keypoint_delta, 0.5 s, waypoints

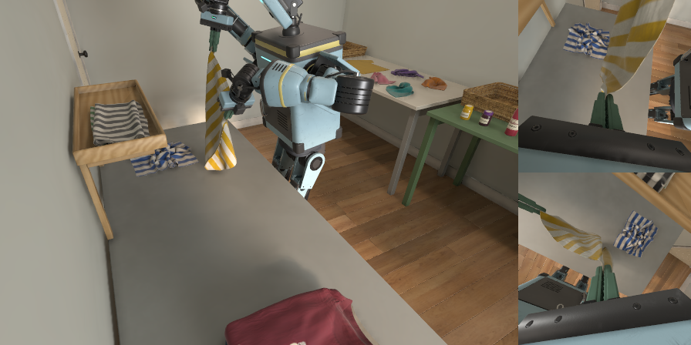R -176 265 1245, -20 97 -10, -92 -16 36, 2. L -110 444 1026, -37 77 52, 87 8 49, 2. Base. Camera 1611, 0 56 83, 100 0 0

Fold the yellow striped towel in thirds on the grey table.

R523504507501502513507502499 L542460502513520473519520479 B500500500
